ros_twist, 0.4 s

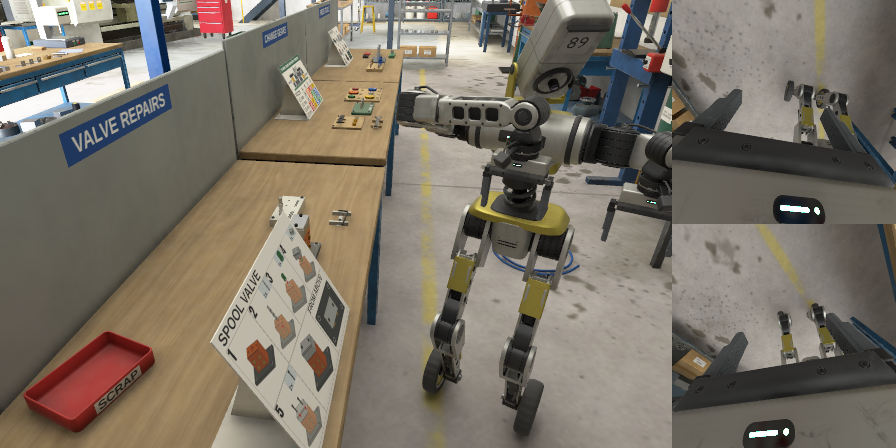R 398 63 275, 0 0 -100, 0 -100 0, 110. L 305 311 217, 0 0 -100, 1 -100 0, 110. Base. Camera 1378 245 742, -73 -48 -48, -55 84 -1

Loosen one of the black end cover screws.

right_twist: {linear: {x: 0.000, y: 0.000, z: 0.000}, angular: {x: 0.00, y: 0.00, z: 0.00}}
right_gripper: {position: 0.110}
left_twist: {linear: {x: 0.000, y: 0.000, z: 0.000}, angular: {x: 0.00, y: 0.00, z: 0.00}}
left_gripper: {position: 0.110}
cmd_vel: {linear: {x: 0.128, y: 0.000}, angular: {z: -0.013}}
